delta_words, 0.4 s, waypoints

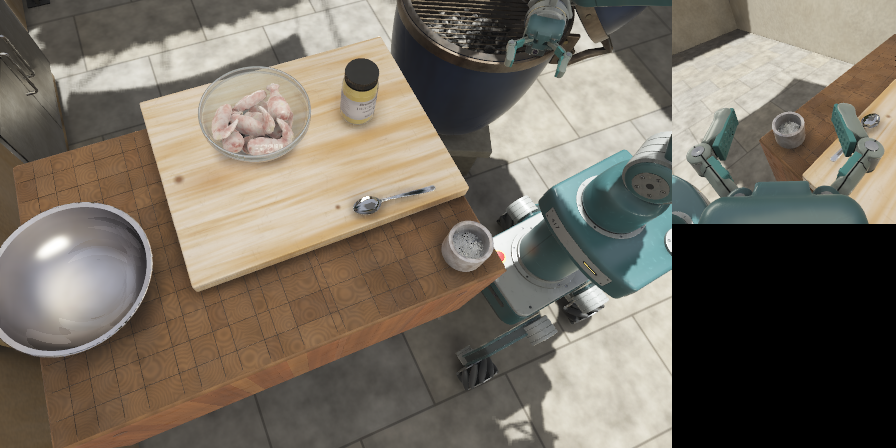R 351 561 533, -34 7 -94, -94 9 34, 70. Base. Camera 876, 4 91 40, 100 -4 0

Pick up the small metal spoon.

R left 6 down 5 near 3 tipaway 1 cw 2 tipright 1 close 7
